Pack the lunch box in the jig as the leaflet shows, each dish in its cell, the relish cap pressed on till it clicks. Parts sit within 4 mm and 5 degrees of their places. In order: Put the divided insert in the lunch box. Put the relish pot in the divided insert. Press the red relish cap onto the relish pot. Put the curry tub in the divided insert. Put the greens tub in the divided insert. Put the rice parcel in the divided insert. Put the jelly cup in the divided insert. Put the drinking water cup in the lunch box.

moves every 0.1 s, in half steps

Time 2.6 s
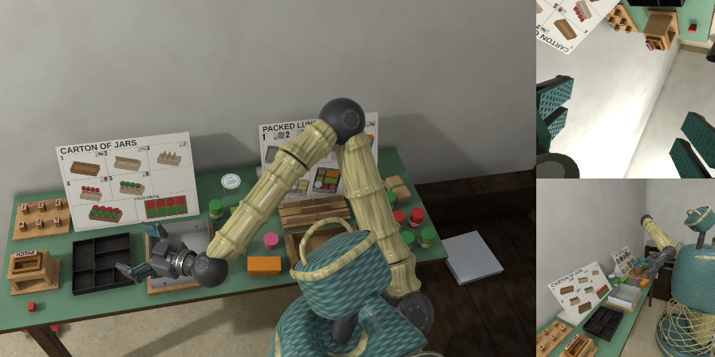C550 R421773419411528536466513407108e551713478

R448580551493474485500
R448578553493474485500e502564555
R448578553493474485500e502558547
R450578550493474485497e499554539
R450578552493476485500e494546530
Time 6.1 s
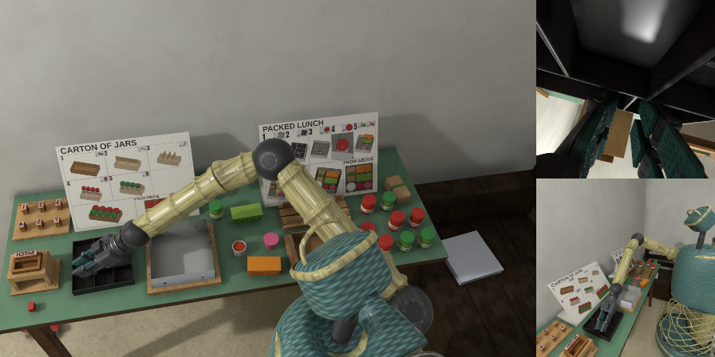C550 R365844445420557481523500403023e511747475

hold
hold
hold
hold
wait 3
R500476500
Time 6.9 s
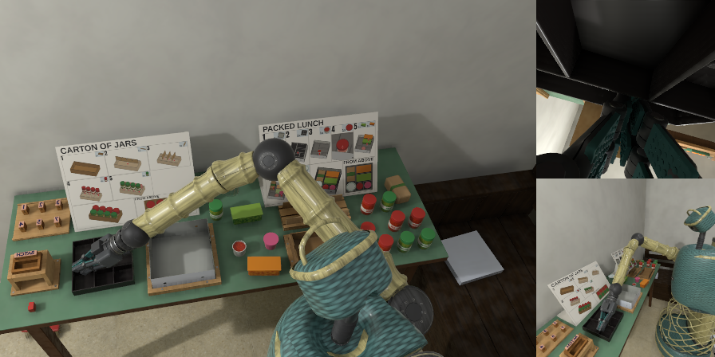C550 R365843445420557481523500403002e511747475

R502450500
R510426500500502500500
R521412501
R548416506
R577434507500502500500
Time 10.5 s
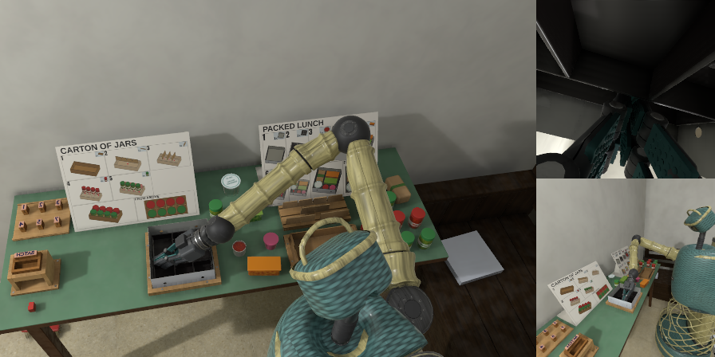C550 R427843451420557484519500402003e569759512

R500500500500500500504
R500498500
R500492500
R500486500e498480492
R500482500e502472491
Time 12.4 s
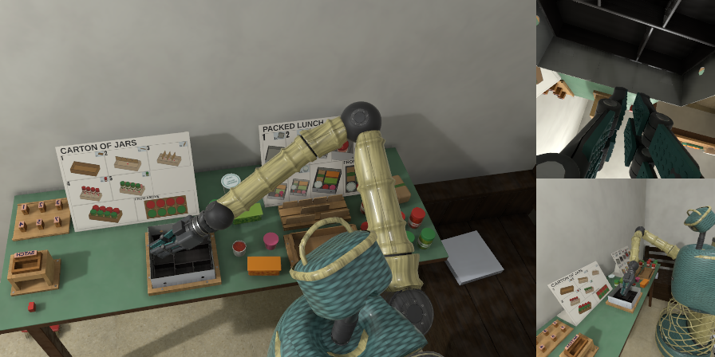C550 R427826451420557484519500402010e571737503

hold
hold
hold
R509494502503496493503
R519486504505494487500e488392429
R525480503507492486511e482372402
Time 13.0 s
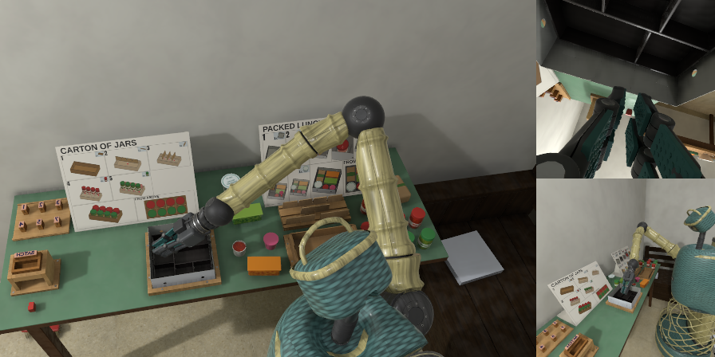C550 R429824452424562483523501403016e570727496

R530490508509492486500e471364379
R536498513509492484500e463370363
R540500512507492484500e461388361
R541500511507492484500e463412373
R553502515510490481511e462422369
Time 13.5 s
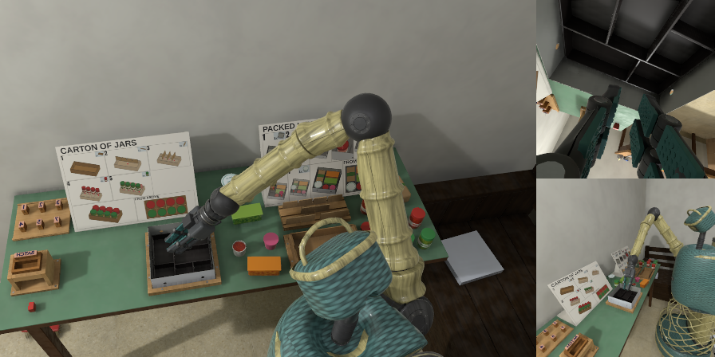C550 R440823455435573482531504405026e563697464

R574506518514486472500e458426351
R589504521517482465513
R600506527518480461500
R607508529519480459512e456468366
R609508529519480459500e476480409
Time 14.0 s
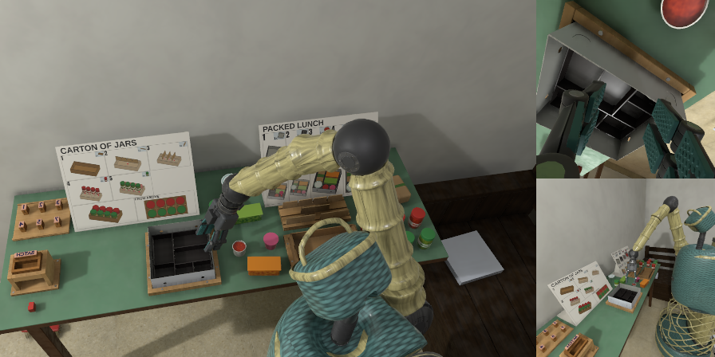C550 R466825462464593487549506413056e553682427

R607510529519478459510e484488438
R594522526519478459500e473498453
R574534520518480461500e457510465
R543540511515484468500e451516482
R517536504511488477500e456518496
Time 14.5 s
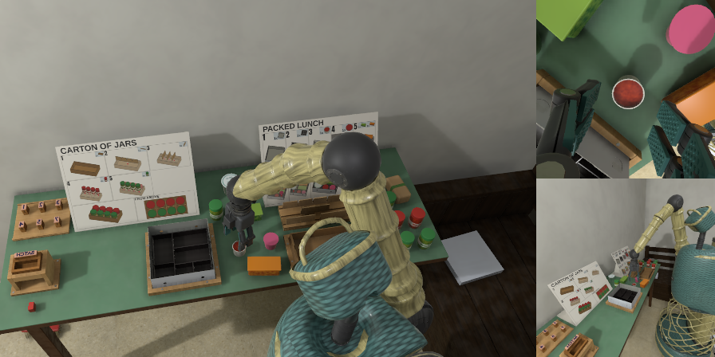C550 R486832468497600499564501423064e546682417

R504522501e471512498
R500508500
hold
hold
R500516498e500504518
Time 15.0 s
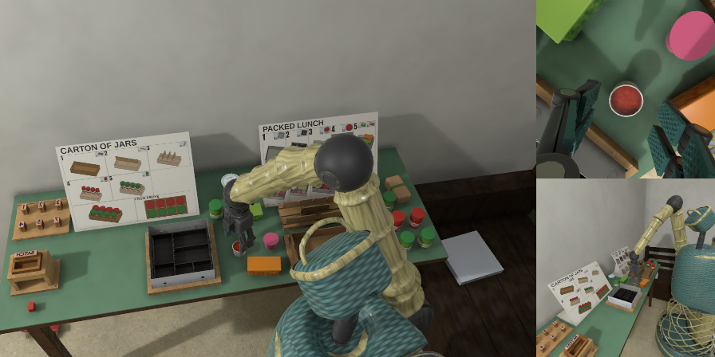C550 R486834468500600500566500424064e543683417

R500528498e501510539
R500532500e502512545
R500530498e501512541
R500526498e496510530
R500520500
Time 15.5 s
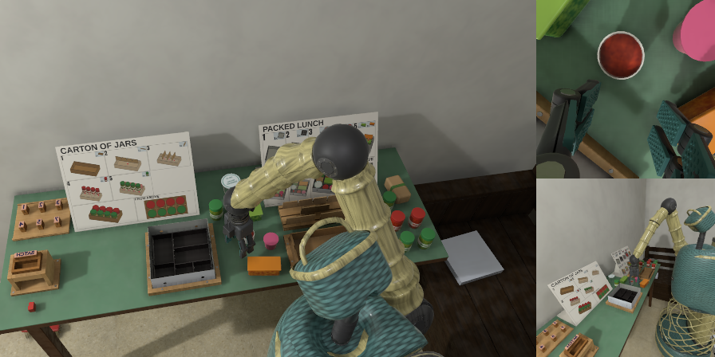C550 R486843467500600500566500424064e543686427

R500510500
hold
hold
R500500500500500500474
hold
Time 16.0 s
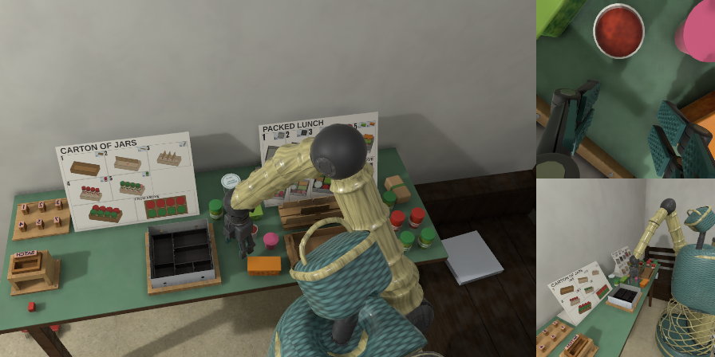C550 R486843468500600500566500424060e542687427

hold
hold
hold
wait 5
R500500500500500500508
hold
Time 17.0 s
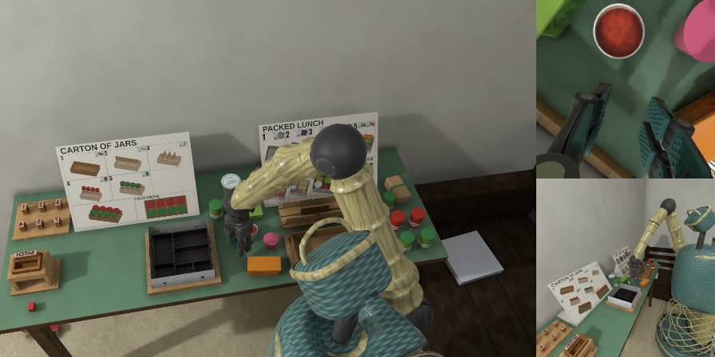C550 R486843468500600500566500424045e542687427

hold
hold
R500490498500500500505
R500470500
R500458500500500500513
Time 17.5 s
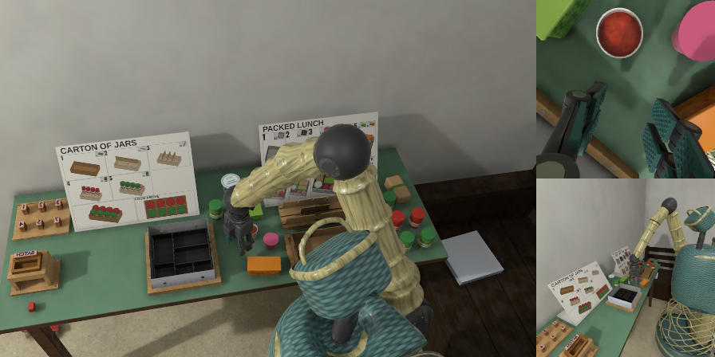C550 R486839468500600500566500425055e543685426

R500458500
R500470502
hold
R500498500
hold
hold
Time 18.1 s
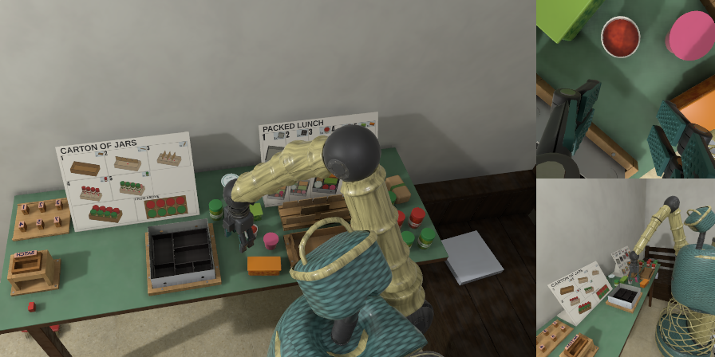C550 R486834468500600500566500424064e547683423

R500486502500480500500
R504472507500458500500
R510472518500448500500e554494541
R516482527500444500500e555500555
R519492537500444500500e551506562
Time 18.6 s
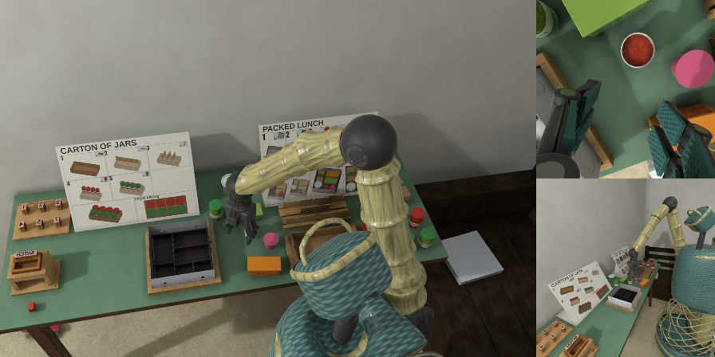C550 R488829471500600500589500454064e558682431

R522498542500444500500e550510567
R524500542500444500500e548514567
R521504540502442500500e547518565
R518512533502442500500
R513522524500446498500
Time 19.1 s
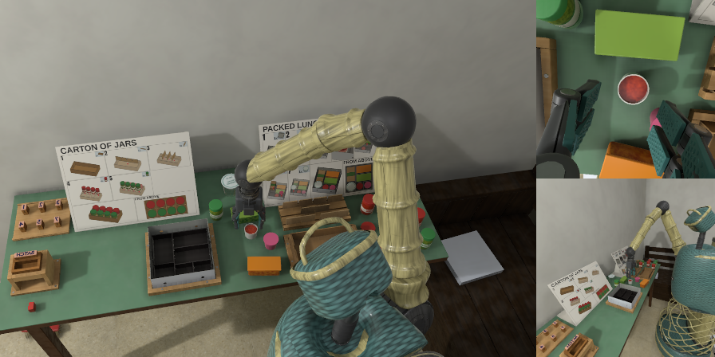C550 R494830482500600500600500507064e572686450

R507528515500452498500
R504526507502460500500
R502516502502476500500
R500504500500494500500
hold
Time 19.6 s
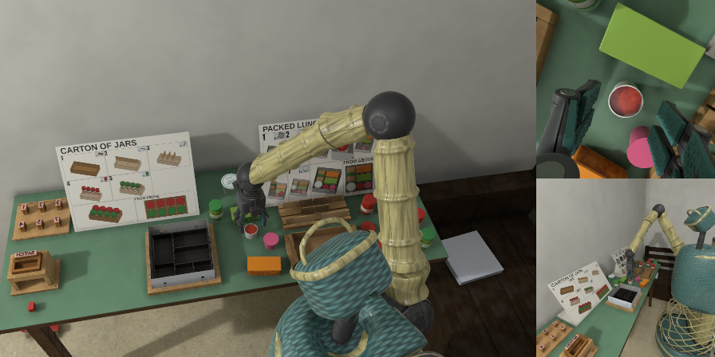C550 R495835485500600500593500537064e574690458

R500500500
R500504498
R500518498
R500534500
R502538500e481514515
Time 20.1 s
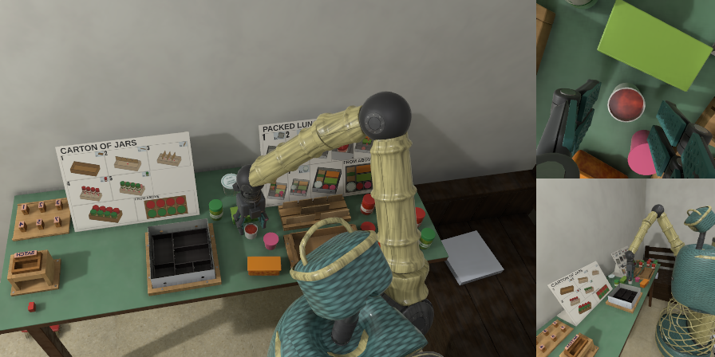C550 R495839485500600500593500536064e571692459

R500530498e487512513
R500516498e491506506
hold
hold
R500498500500500502474
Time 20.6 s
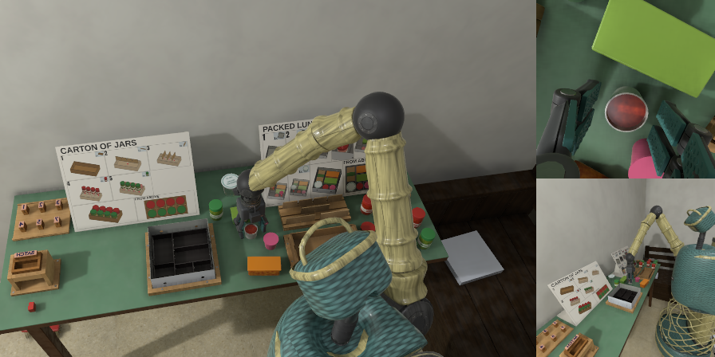C550 R495843485500600500593500536064e569693461

hold
hold
R500500500
hold
hold
R500500500500500500494
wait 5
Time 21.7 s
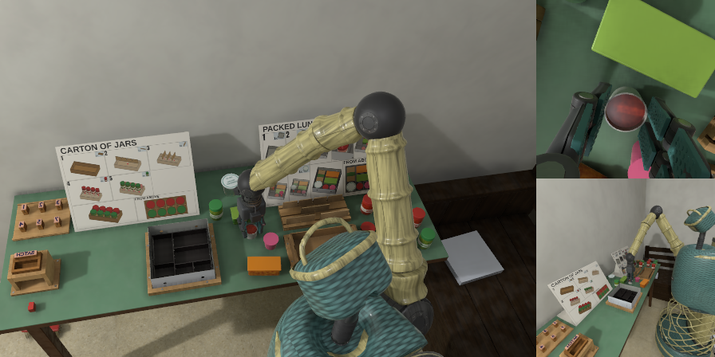C550 R495843485500600500593500536042e569693461

R500480500
R498456498500502500500
R492432494500504500500
R482420486500506498500
R460424470500506498500e508476463
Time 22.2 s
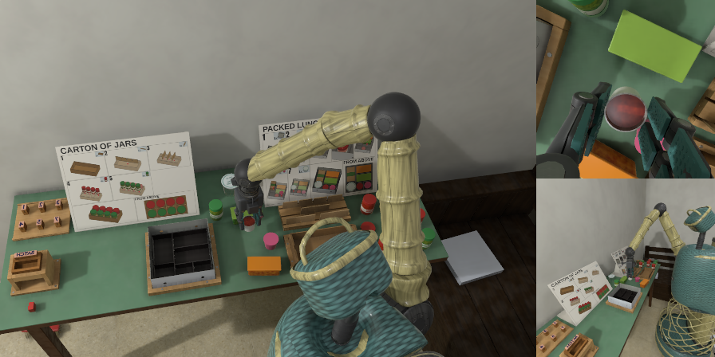C550 R492827482500600500595500533042e575688455

R440440454500506500500e483482463
R424466443500508500500e455490463
R416486437500506500500
R414496435498506500500
R416500435498506500500
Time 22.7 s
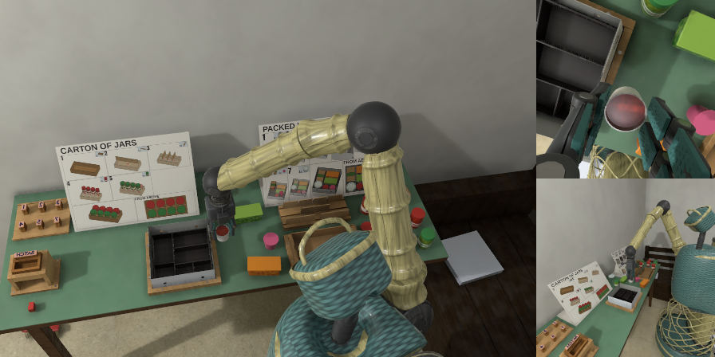C550 R471820466501600500596499527042e562686444

R416502435500504502500e432508470
R414502435500504502500
R416504435498506500500
R418512436498506500500
R433532449500506502500e438526487
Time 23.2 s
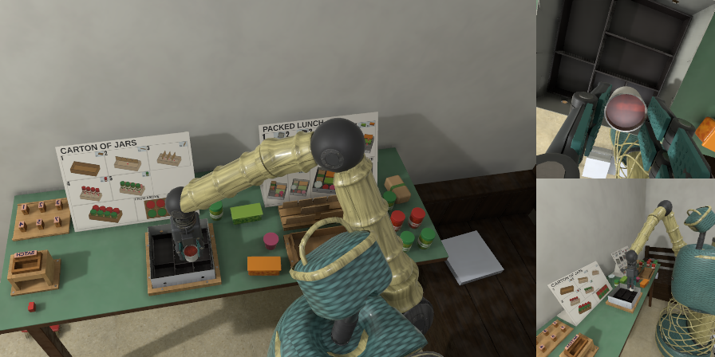C550 R448823448501600500598499522042e542689434

R453552465500506502500e451534519
R478552484e464528524
R492540494498502502500e478518513
R499520496
R500506500
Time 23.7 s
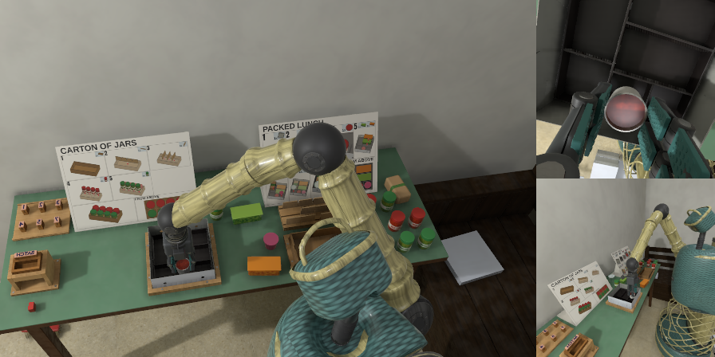C550 R444833444500600500598500519042e533695437

R500500502
hold
R500502500
R500516500
R502530500
R502536498e489518523
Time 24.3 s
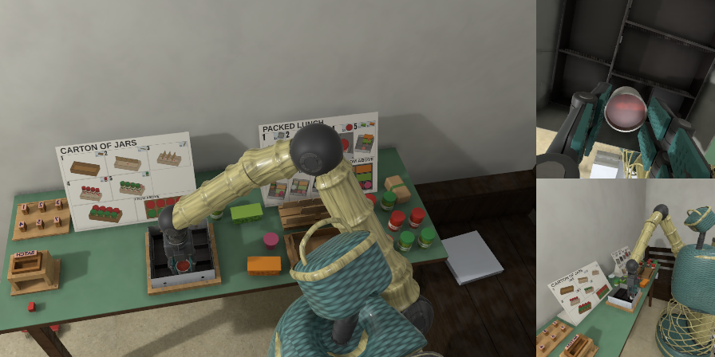C550 R444836445500600500598500519042e531696437

R502532500e494520538
R500524502
R500516500
R499508496
hold
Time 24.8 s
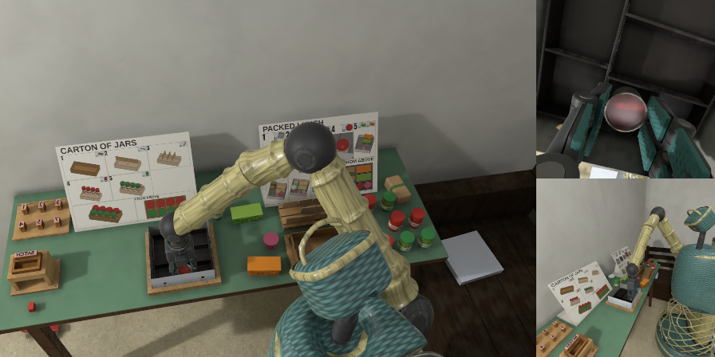C550 R444842444500600500598500519042e529700442

hold
R502500500500500500510
hold
R500500500
hold
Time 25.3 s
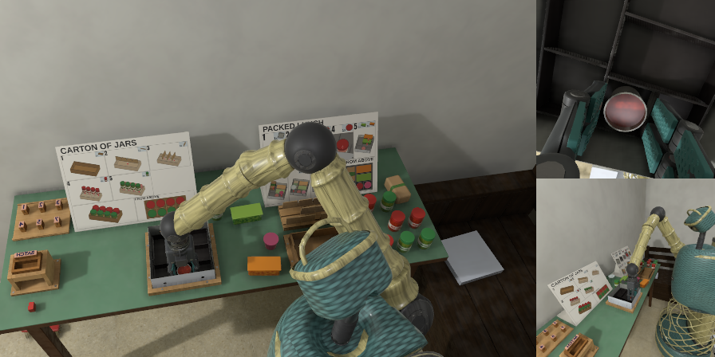C550 R444842445500600500598500519053e529700442

R500498500
R500490500
R500478500
R500462500
R500450500
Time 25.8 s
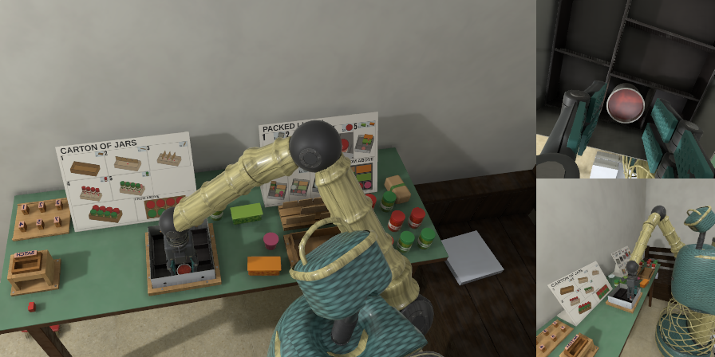C550 R444836445500600500598500519053e532698441

R500452500
R500464500e524490507
R500480500e514496509
Re505500503
hold
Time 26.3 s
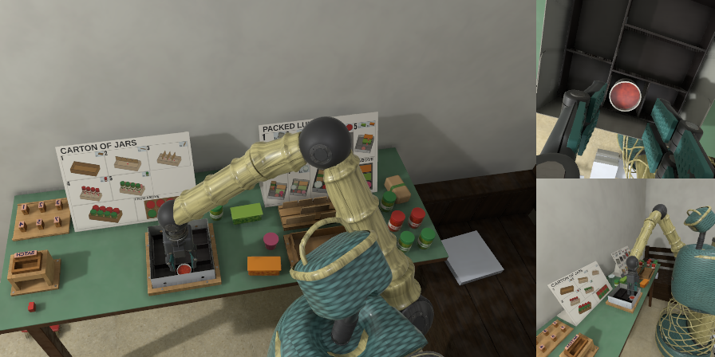C550 R444830444500600500598500519053e537695441

hold
R513488505
R533478511
R562482519
R586496526
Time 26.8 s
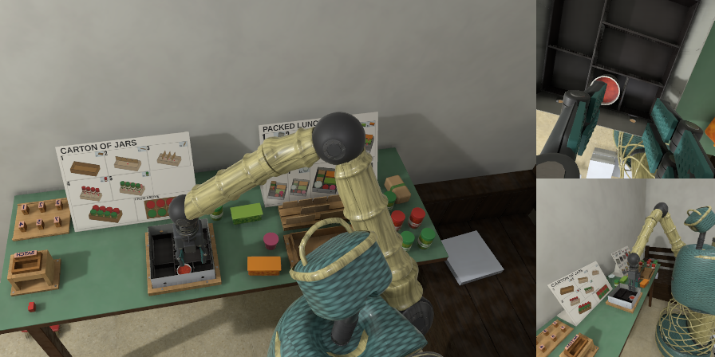C550 R454827448500600500598500519053e544692442

R599500531
R604500532498500500503e583478522
R608500533e587480523
R608500535e584482516
R606500534502500498500e584484510
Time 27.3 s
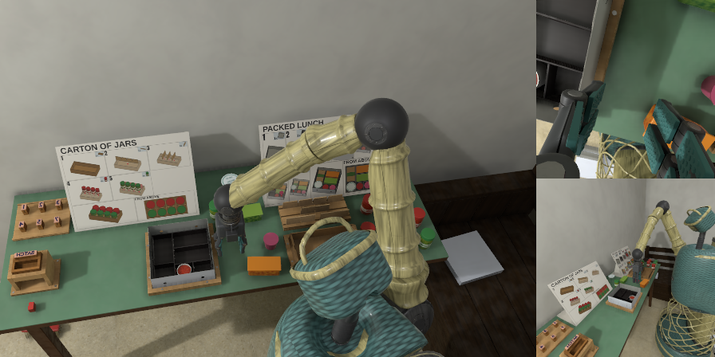C550 R483827457499600499598501519056e567685447

R607500531e586488507
R608500533
R606500534
R608500533500500498503e593496504
R608498533e597500503
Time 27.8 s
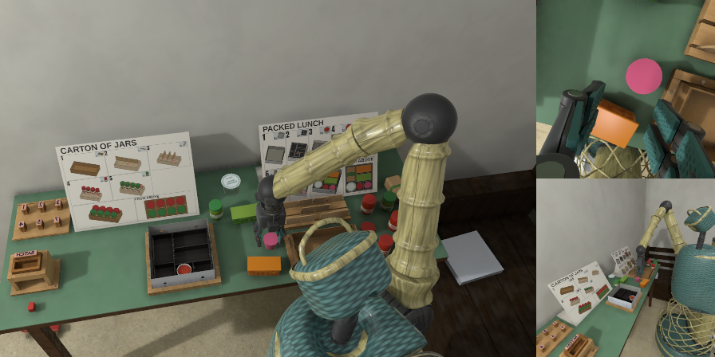C550 R513827466499600499598501519058e593683449

R608500535e596502497
R606500536e595504493
R606500534e594508489
R606500534e597510484
R606500534e596514480
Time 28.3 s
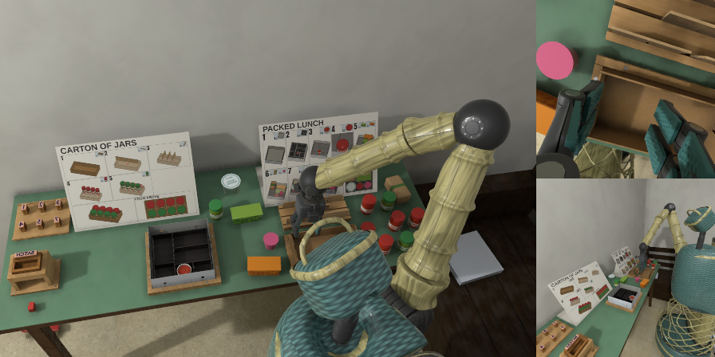C550 R543827476499600499598502519059e622685447

R604498532502500498503e600520482
R579498525e603538503
R556500520501500496500e613564530
R545502517e618586543
R544500515e620598543
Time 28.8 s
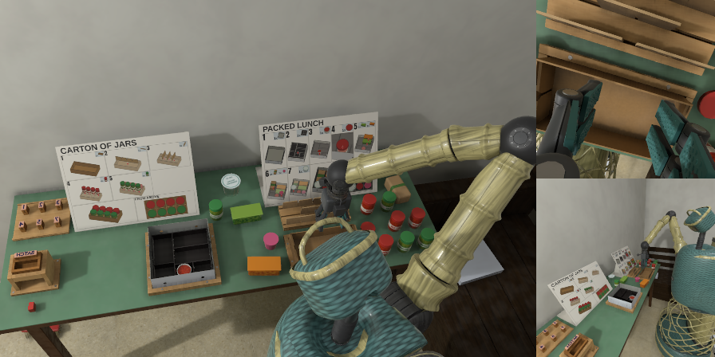C550 R561827482499600499598501520062e654701451

R544500515e613604538
R542500515e606612534
R540500516e601624529
R542500515e593630522
R544500515e582630517
